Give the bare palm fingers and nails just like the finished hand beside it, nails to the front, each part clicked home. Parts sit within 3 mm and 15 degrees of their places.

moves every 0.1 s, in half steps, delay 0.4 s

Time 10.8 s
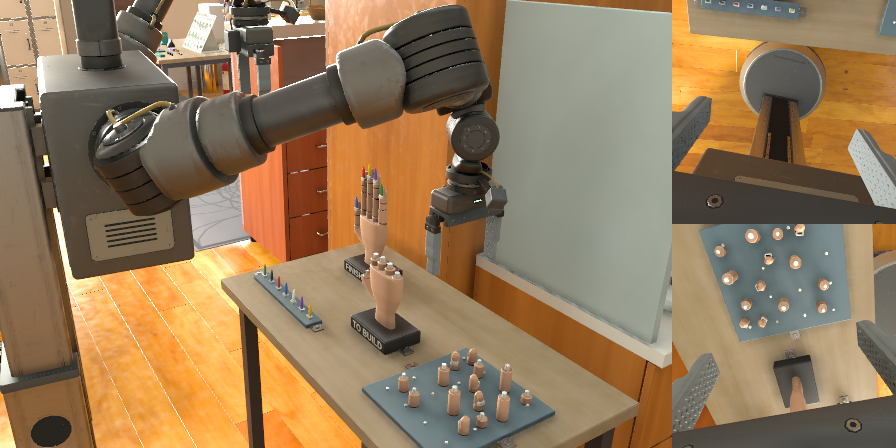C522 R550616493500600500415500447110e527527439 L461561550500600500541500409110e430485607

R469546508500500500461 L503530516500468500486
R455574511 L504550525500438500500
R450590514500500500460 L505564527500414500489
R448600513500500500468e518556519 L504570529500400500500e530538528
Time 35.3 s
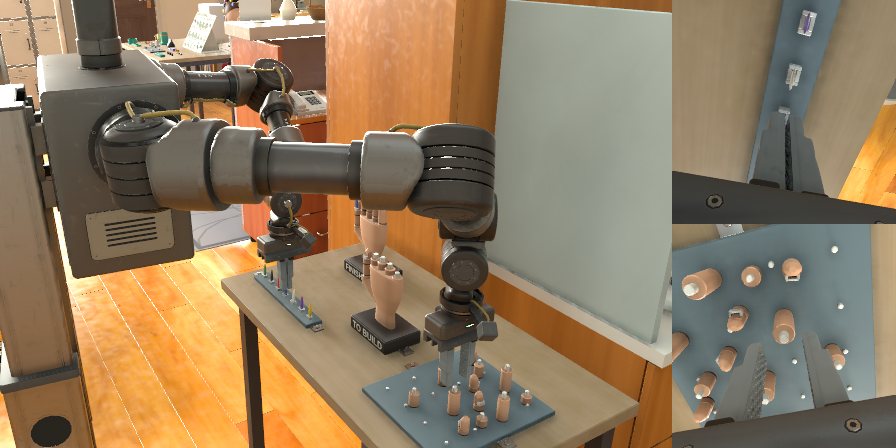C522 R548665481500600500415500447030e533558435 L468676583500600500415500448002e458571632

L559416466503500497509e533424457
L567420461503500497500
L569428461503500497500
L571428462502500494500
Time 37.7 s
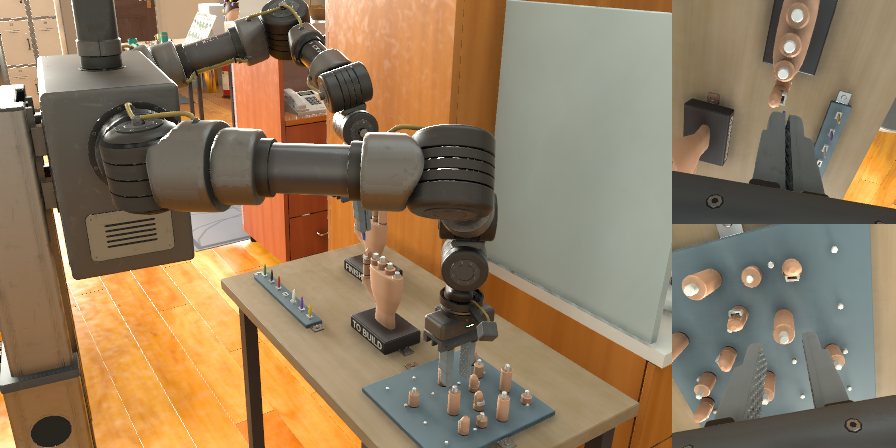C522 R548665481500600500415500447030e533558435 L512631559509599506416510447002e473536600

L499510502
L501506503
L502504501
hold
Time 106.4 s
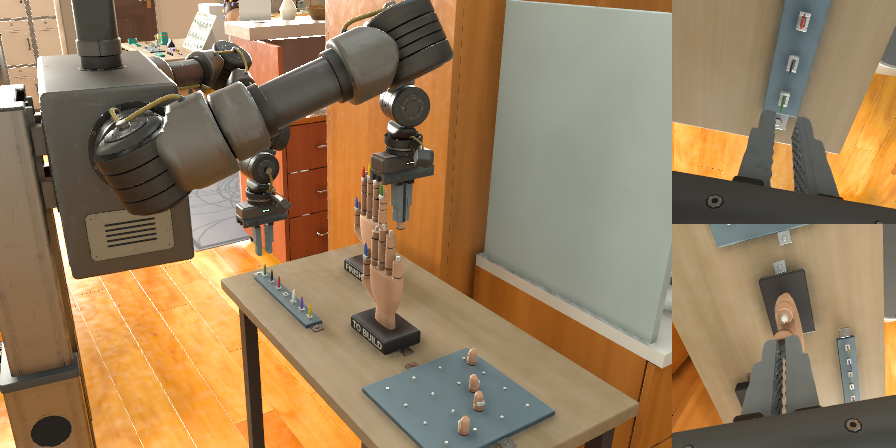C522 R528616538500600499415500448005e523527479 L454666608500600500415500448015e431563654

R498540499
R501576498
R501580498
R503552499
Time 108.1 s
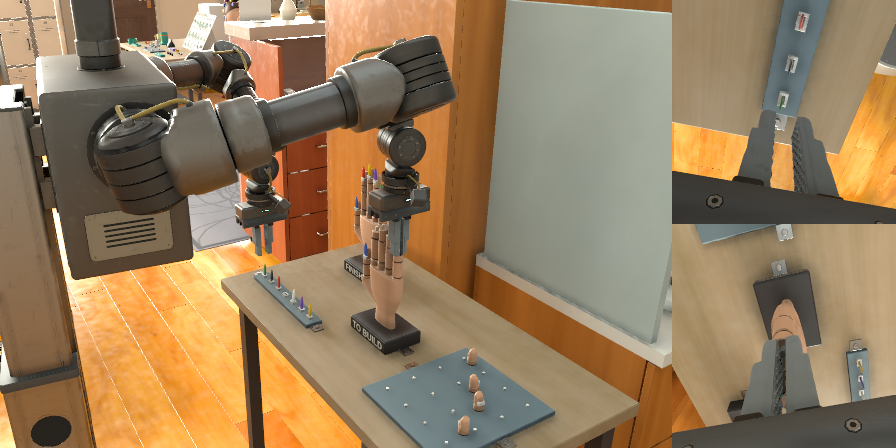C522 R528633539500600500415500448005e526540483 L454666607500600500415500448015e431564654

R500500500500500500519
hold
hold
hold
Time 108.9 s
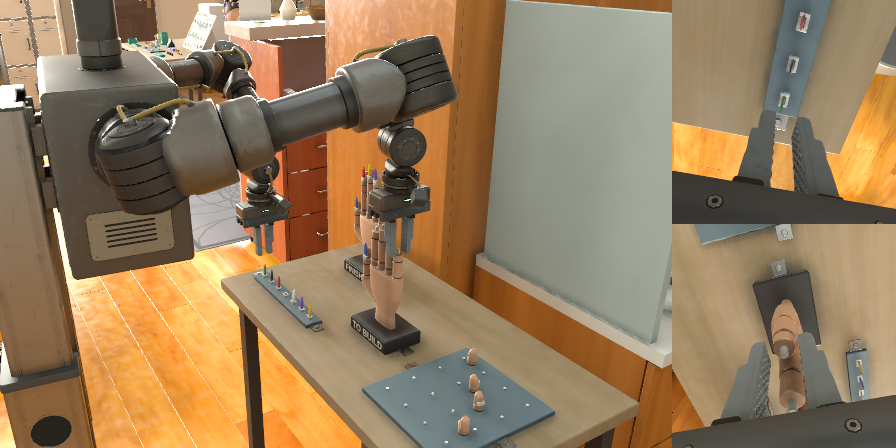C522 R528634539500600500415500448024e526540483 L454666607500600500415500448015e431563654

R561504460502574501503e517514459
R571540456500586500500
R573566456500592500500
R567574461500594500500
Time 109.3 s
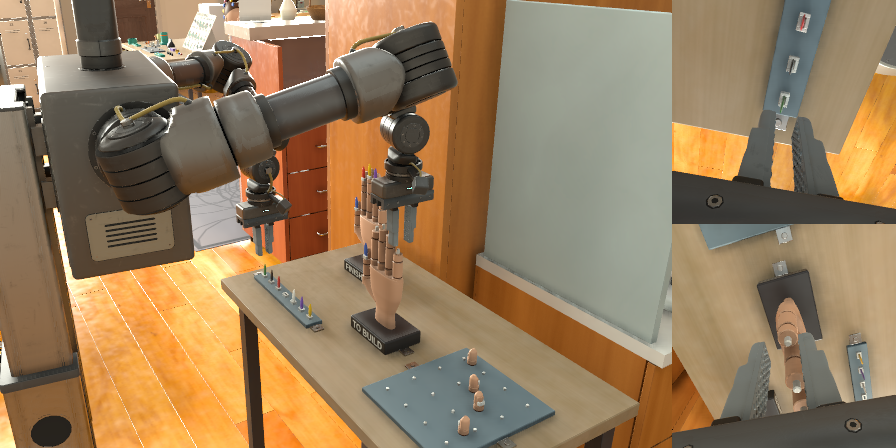C522 R530627538500600499411500455024e526535481 L454666607500600500415500448015e431563654

R562578463501594498503
R558582464501594498500
R558586464500594500500
R555588467500594500500e503574497
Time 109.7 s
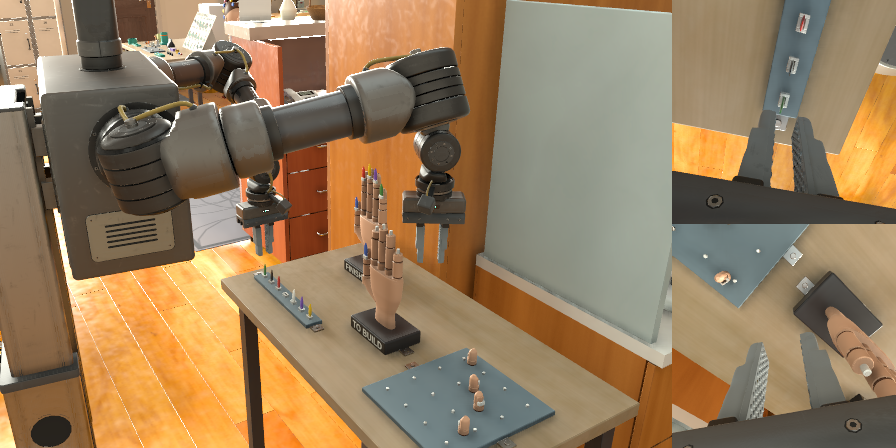C522 R544635529500600500401500514027e529542475 L454666607500600500415500448015e431563654

R548588473500590500500e497570503
R535582479501580498500
R524568485501564498500
R511548493501542498500
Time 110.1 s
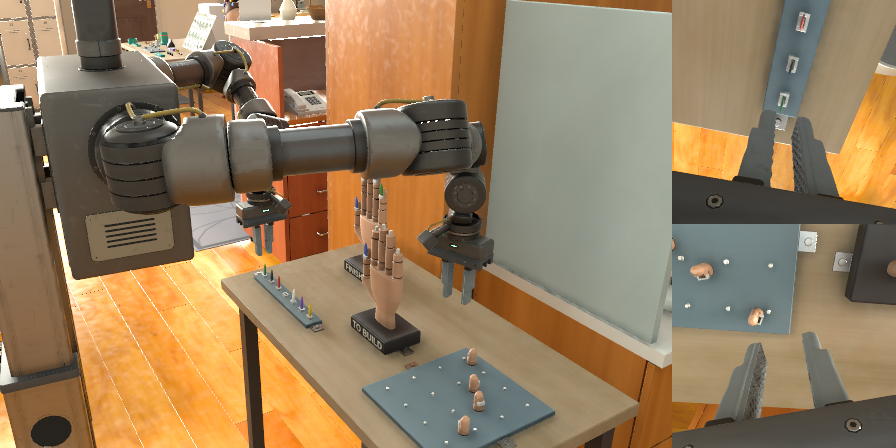C522 R556652522499600500430499572030e532558471 L454666607500600500415500448015e431563654

R505530498501524498500
hold
R500502500500502500500
hold
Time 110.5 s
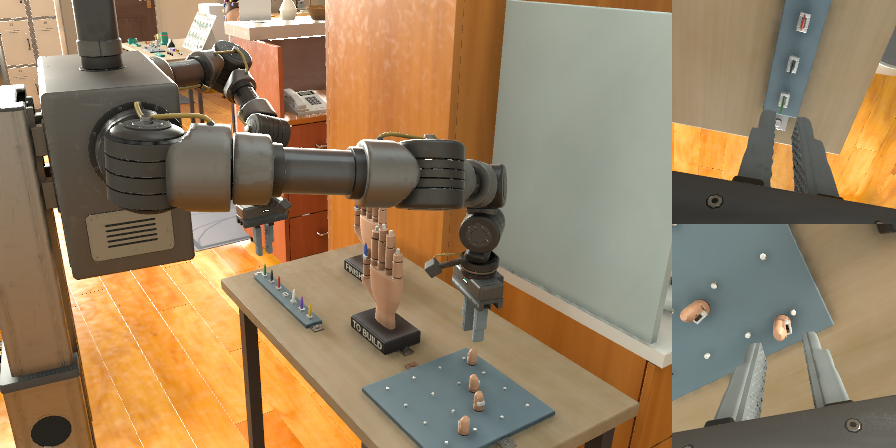C522 R563667518500600500475500597030e531571472 L454666607500600500415500448015e431563654

hold
R500526500500492500500
R500550500500484500500
R498556499
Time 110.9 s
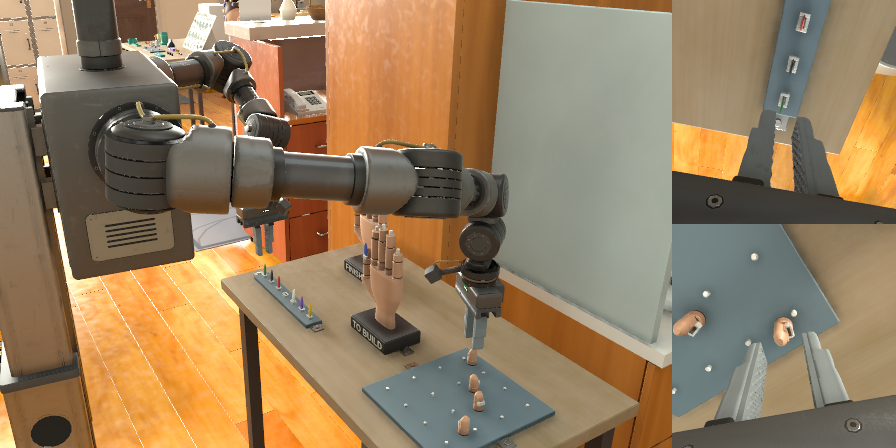C522 R563670518500600500482500598030e531575472 L454666607500600500415500448015e431563654

R502538501500494500500
hold
R500506500
hold
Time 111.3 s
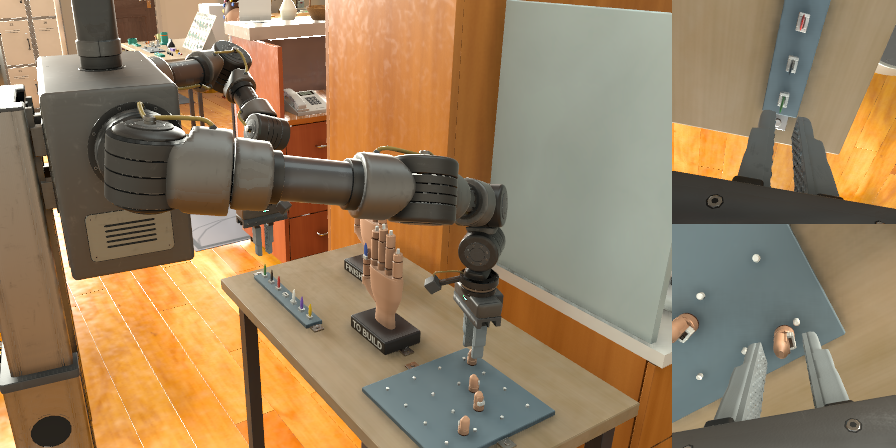C522 R563676518500600500476500597030e530578474 L454666607500600500415500448015e431563654

R498500499500500500470
hold
hold
hold
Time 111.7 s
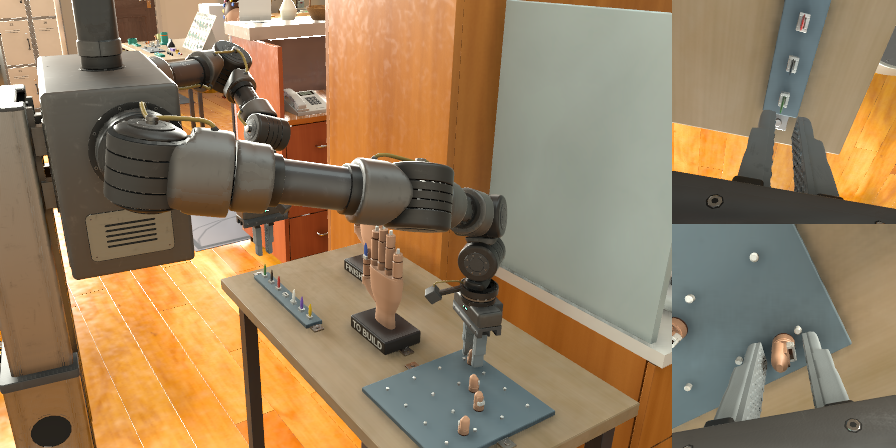C522 R563680518500600500475500597030e529581476 L454666607500600500415500448015e431563654

hold
hold
hold
hold
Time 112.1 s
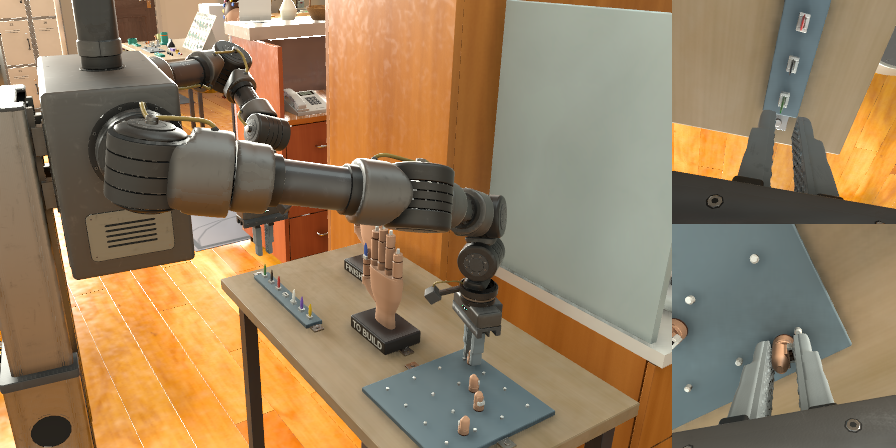C522 R563680518500600500475500597017e529581476 L454666607500600500415500448015e431563654

R500472500500496500500
R499442502500488500500
R496410505501468498500e519428477
R487398508500448500500e517414483
R479390516500438500500
R473390522499434502500
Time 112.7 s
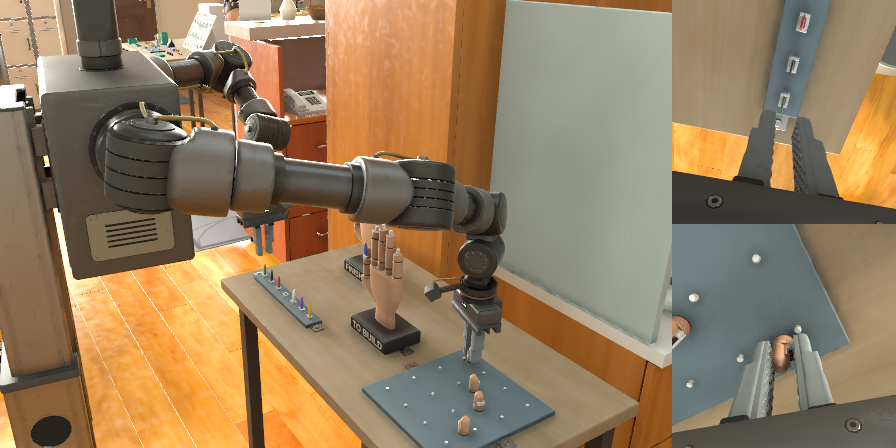C522 R563676518500600500473500596017e529580475 L454666607500600500415500448015e431564654

R464394529497434501500
R457400536497434501500
R449404541500434500500
R446410544500436500500e484422522
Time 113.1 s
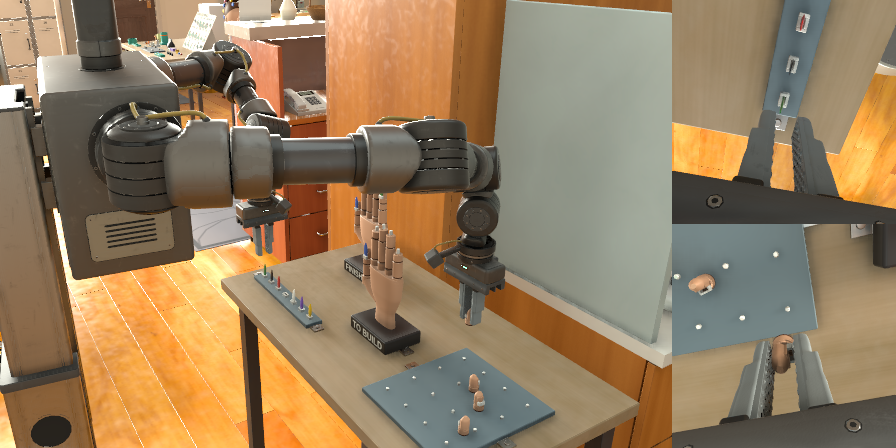C522 R560656520501600501441500581017e532564471 L454666607500600500415500448015e431564654

R439414550500436500500e474412537
R433420555499434502500e467414543
R430430558499436502500e467434543
R427436561499436502500e465444545
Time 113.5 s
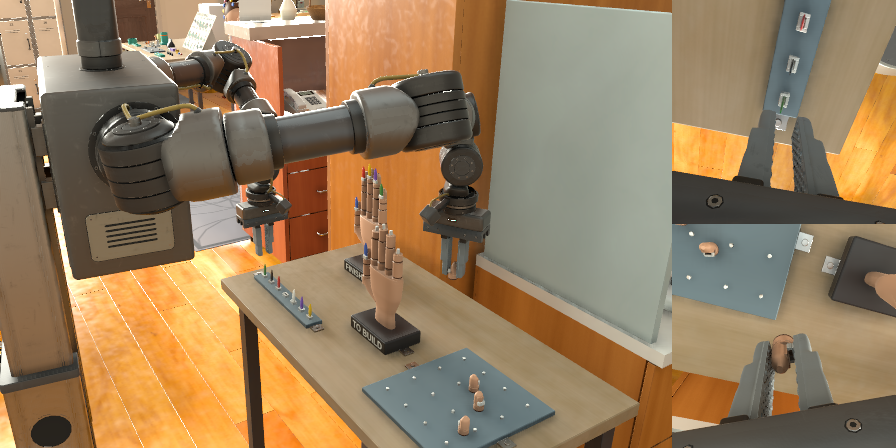C522 R551636527501600500411500546017e531549473 L454666607500600500415500448015e431563654

R424444562500436500500e463452550
R424452564500436500500e460458551
R425468560500442500500e461468554
R433484555500450500500
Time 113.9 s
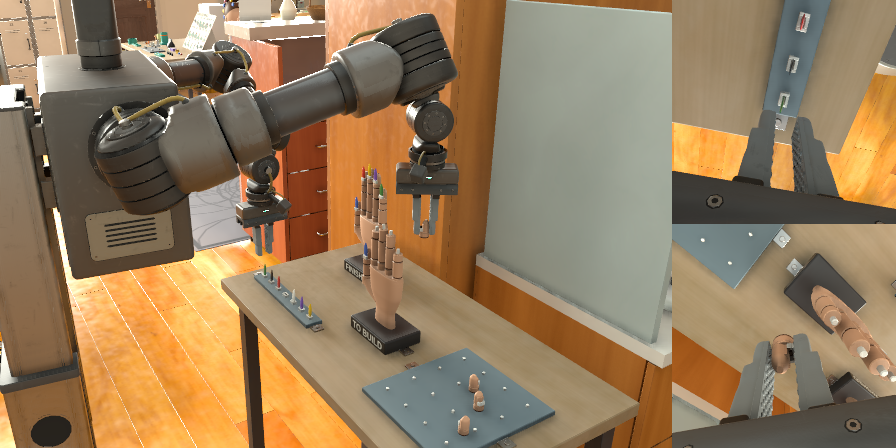C522 R538620539500600500400500501017e525533480 L454666607500600500415500448015e431563653

R455504537500464500500
R478518520501476503500
R494518504
hold
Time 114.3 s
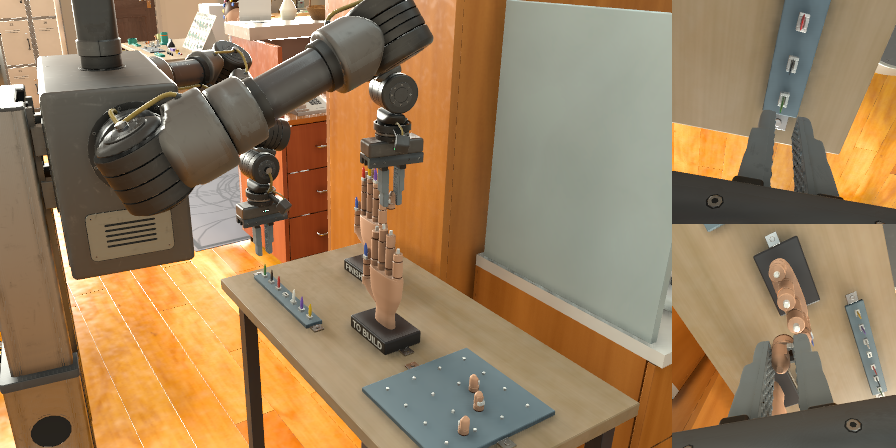C522 R522612551501600500408500460017e517524491 L454666607500600500415500448015e431563653

hold
hold
hold
hold
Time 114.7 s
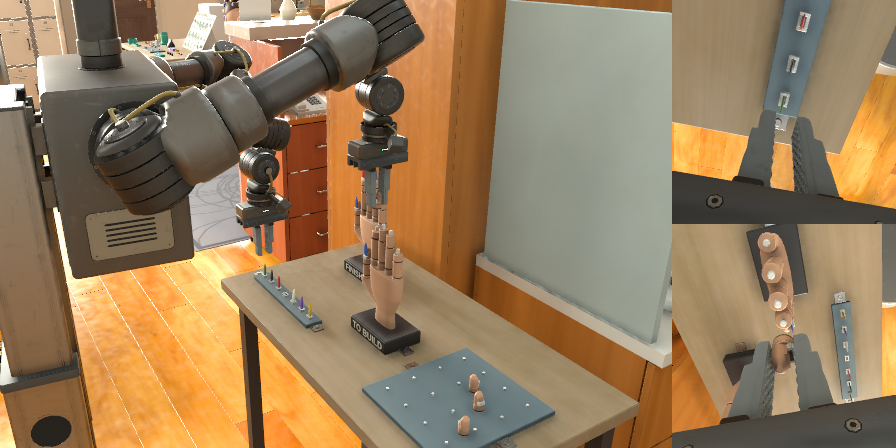C522 R518614555500600500415500447017e515524496 L454666607500600500415500448015e431563654

R503526499
R503548497
R501552498
R500540500
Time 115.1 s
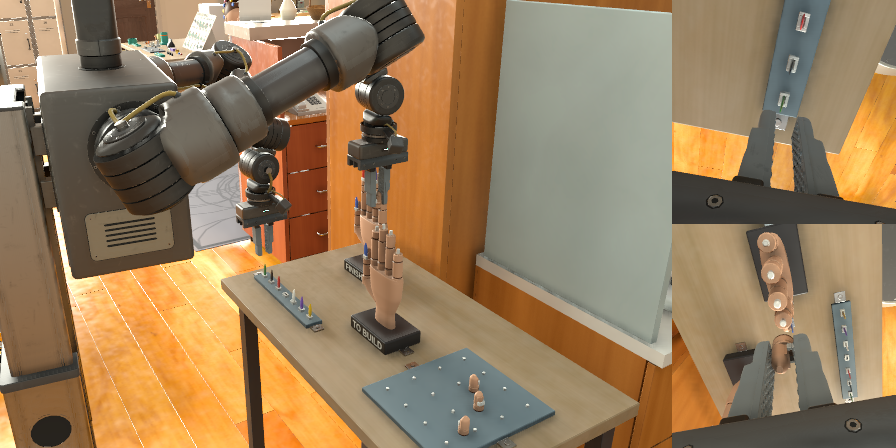C522 R518614555500600500415500447017e515524495 L454666607500600500415500448015e431563654

R498532499
R498530499
R499528497
R501528498
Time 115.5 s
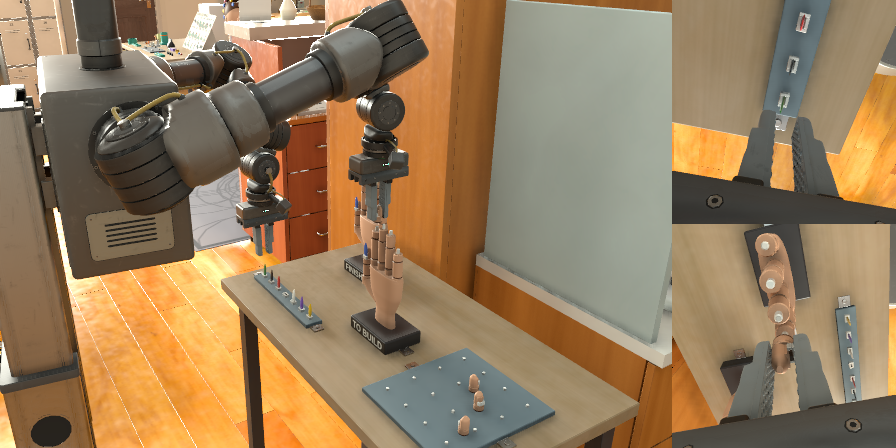C522 R518622555499600500415500447017e517529496 L454666607500600500415500448015e431563654

hold
hold
R501510498
R501502498498500499500
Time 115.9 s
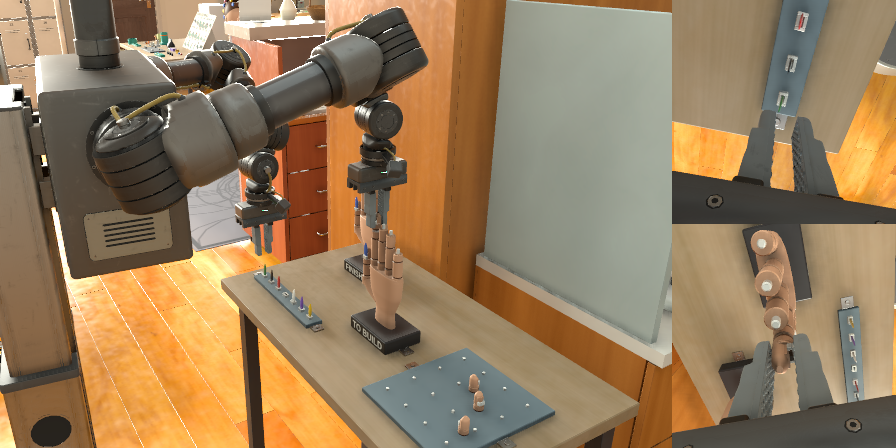C522 R518625555500600501415501447017e517532497 L453665607500600500415500448015e431563654

R501500498
hold
hold
hold
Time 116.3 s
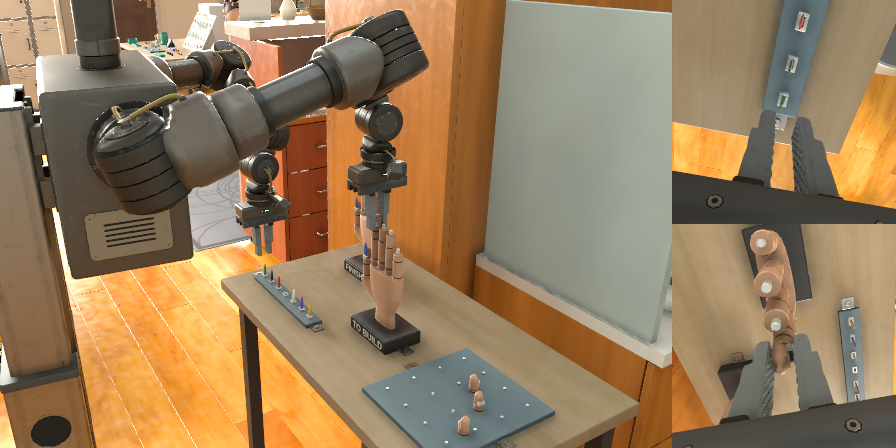C522 R518626555500600501415500447017e518533497 L453666607500600500415500448015e431564654

hold
R501500498500500500513
hold
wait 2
R500484500
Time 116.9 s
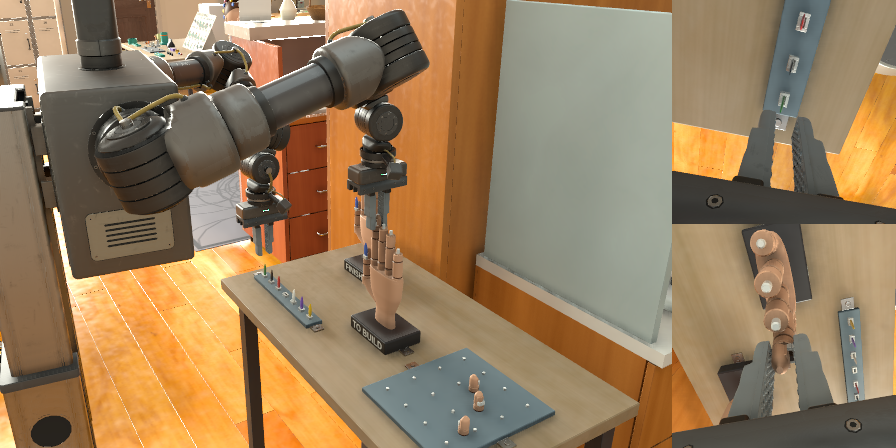C522 R518626555500600500415500447017e517533497 L454666607500600500415500448015e431563654

R500460500e491470497
R501430496500502500500e485448488
R502410488500506500500
R511420464500516500500
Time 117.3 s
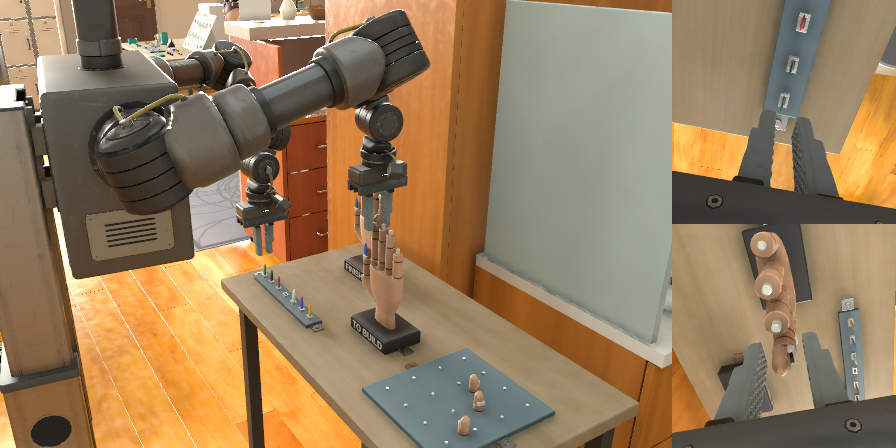C522 R518626555500600500415500447030e518533497 L454666607500600500415500448015e431563654

R525456430500532500500
R537498405499544502500
R542524396499548502500
R542538396499550502500e540522408
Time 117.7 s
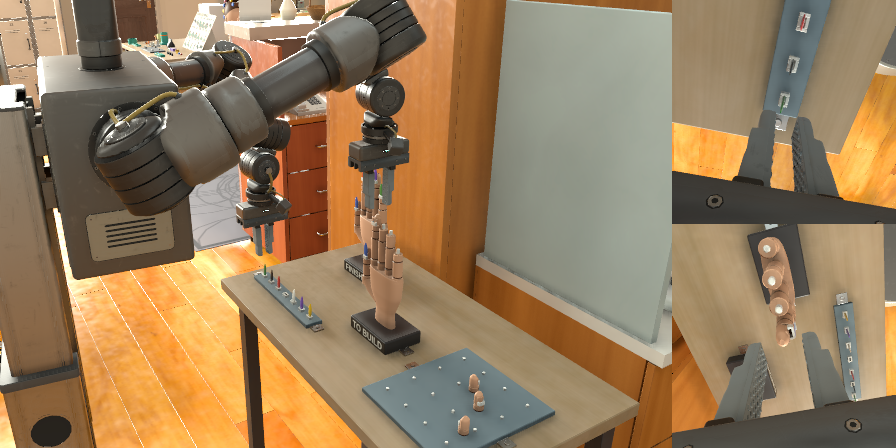C522 R518612553500600500414501449030e515524495 L454666607500600500415500448015e431564654

R535544402500550500500
R534546406500550500500
R533548408498548499500
R536554407498548499500
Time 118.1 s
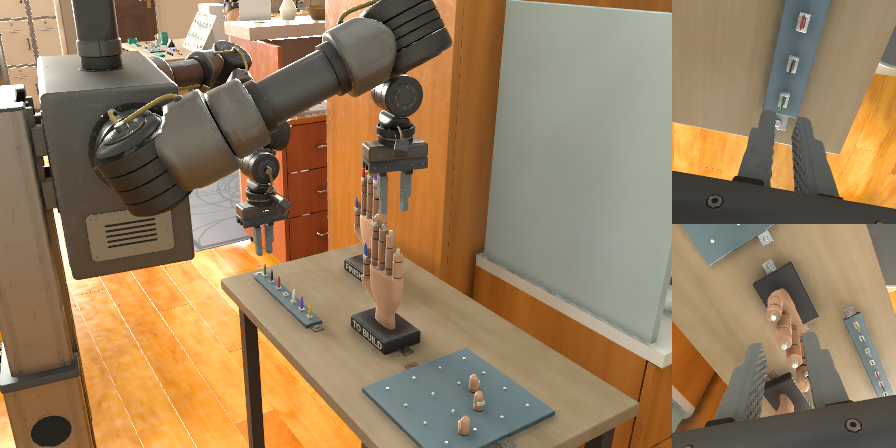C522 R526612535500600500403500477030e522523478 L454666607500600500415500448015e431563654

R536558407500548500500
R533560410500548500500e513540417
R532562412500548500500e508540424
R531562414500548500500
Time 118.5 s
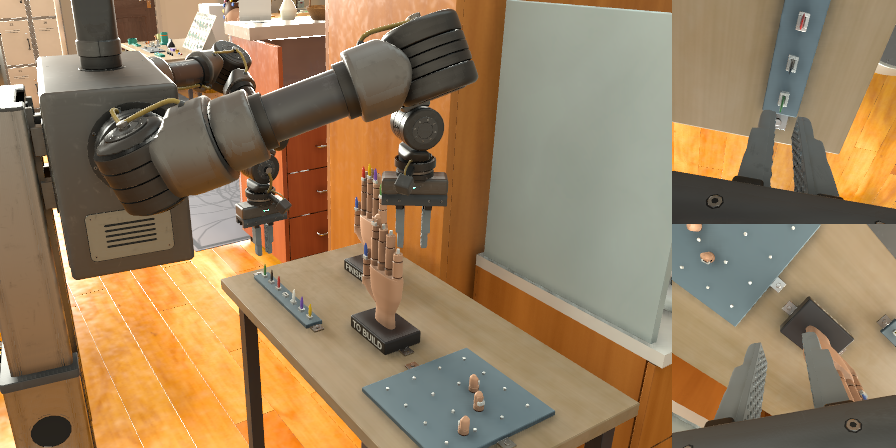C522 R533621516500600500401500511030e529529460 L454666607500600500415500448015e431563654

R531566414500548500500
R532570418500548500500
R531572420500548500500
R530576424500548500500
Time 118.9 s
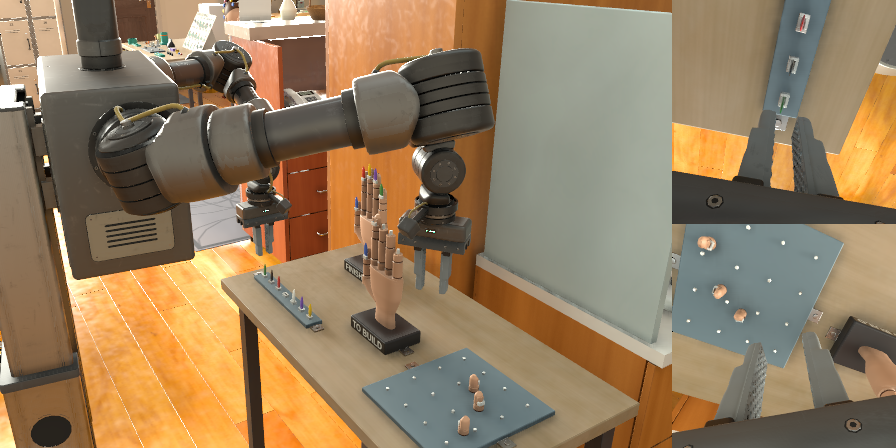C522 R540634498500600500410500544030e531538444 L454666607500600500415500448015e431563654

R526582429500548500500e493552455
R522582440498546499500e496546471
R517578453498542499500
R513566471501532498500
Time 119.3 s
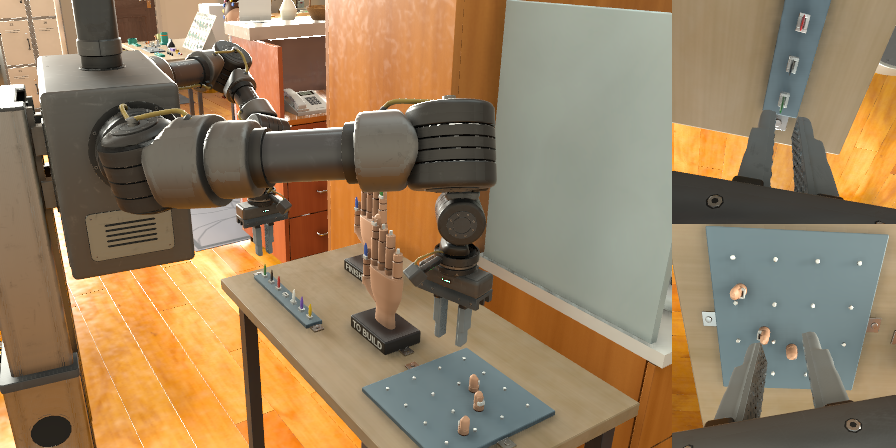C522 R546648481500600500430500572030e531549430 L454666607500600500415500448015e431563654

R505552487501522498500
R501530496501512498500
R500512500
hold
